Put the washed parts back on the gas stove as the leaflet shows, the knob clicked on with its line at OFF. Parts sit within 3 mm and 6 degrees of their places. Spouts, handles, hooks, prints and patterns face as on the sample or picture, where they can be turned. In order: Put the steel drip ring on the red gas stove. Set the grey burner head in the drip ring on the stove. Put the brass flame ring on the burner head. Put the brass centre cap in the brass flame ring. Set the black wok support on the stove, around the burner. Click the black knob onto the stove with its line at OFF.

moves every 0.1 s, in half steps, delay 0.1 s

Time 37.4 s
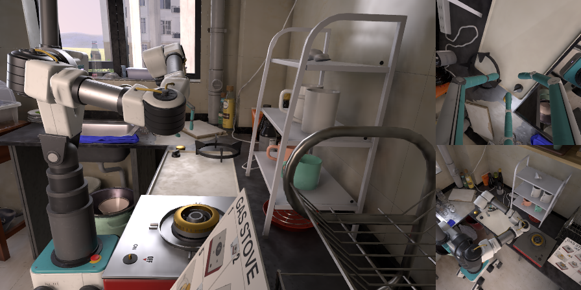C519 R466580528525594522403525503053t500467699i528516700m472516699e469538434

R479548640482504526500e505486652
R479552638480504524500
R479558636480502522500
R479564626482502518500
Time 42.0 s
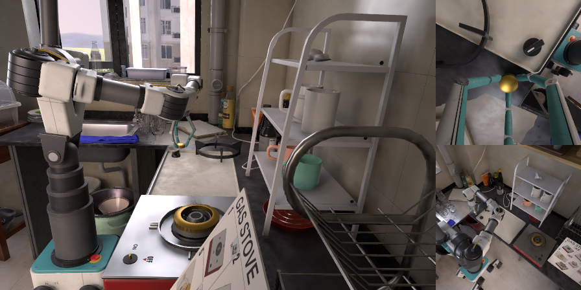C519 R459608567501600500400501503038t500475698i521513699m477514699e464542477

R519428390e537466394
R519440376500500502500e535460380
R521448370e529464374
R519454368
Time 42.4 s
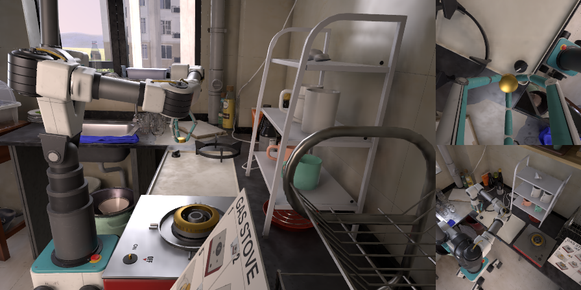C519 R463597549501600500400501503038t500476698i521513699m477514699e470536458

R519458366e511464368
R521462366e503454364
R521464366e495458364
R521466366
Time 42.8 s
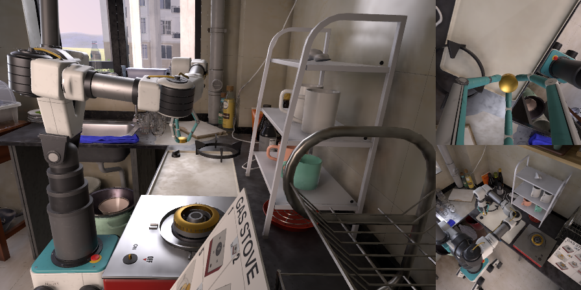C519 R466590527500600501400500503038t500476698i521513699m477514699e471529436

R521468366
R521470366
R521472366
R521474366
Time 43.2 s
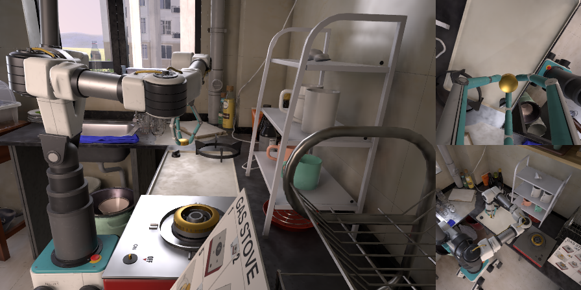C519 R470585504500600501400500503038t500476698i521513699m477514699e466527414

R521476364i475483490m528485490
R521478364
R521478364
R521478364
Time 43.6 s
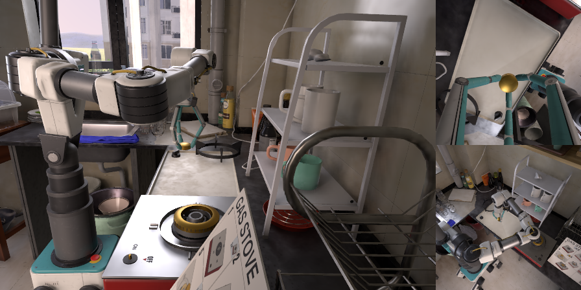C519 R474582482500600501400500503038t500475698i522512699m478514699e456525393

R521480364
R521482364
R521484364e411488409
R521486364t500519495i473485490m526484490e409486415
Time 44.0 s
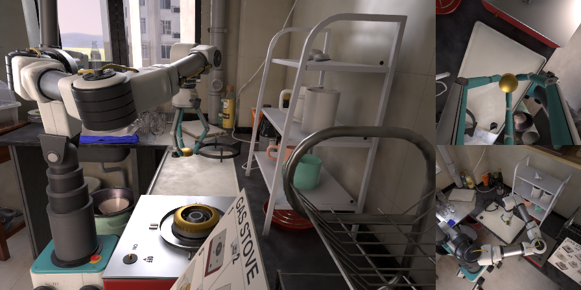C519 R478579459500600501400500503038t500475698i522512699m478514699e443524377

R521486364
R521488364
R523490364
R523494364
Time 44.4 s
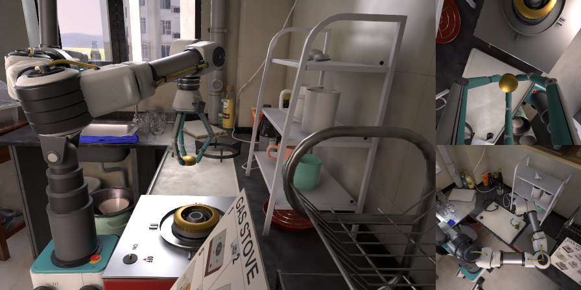C519 R482577436500600500400500503038t500475698i521513699m478514699e428522365

R521496362
R521500362
R521504362
R521512368
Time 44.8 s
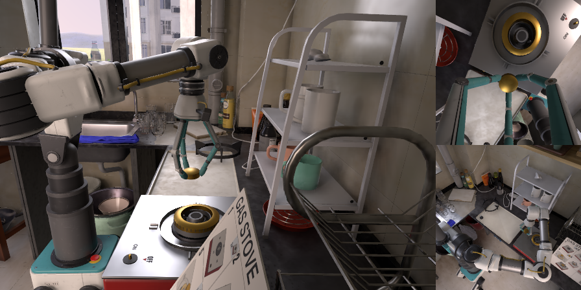C519 R486577413500600501400500503038t500475698i521513699m478514699e416522358

R519522376
R515530398
R510536428
R506530460
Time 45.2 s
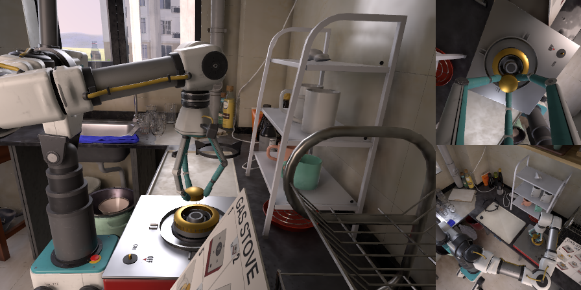C519 R490581393499600501400499503038t500475698i521513699m478514699e410523355

R502518482
hold
hold
hold
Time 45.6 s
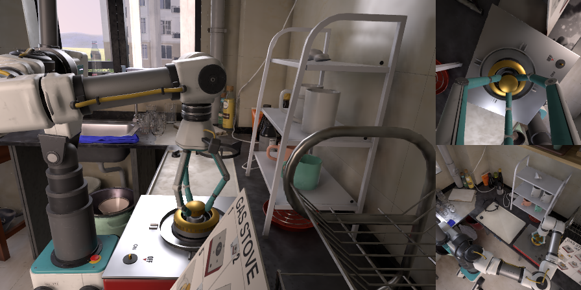C519 R490585389500600500400500503038t500475698i521513699m478514699e409523355

hold
hold
R498496504
R498496506
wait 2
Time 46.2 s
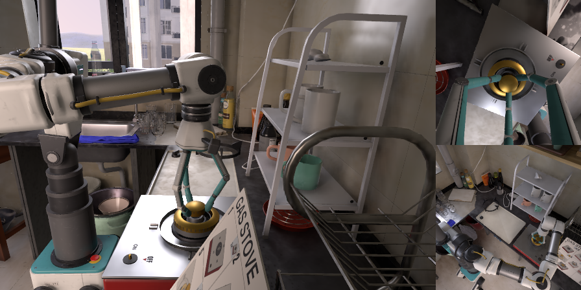C519 R490585389500600500400500503038t500475698i521513699m478514699e409523355

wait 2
R498500504
R500506506
R500510506
R500512504
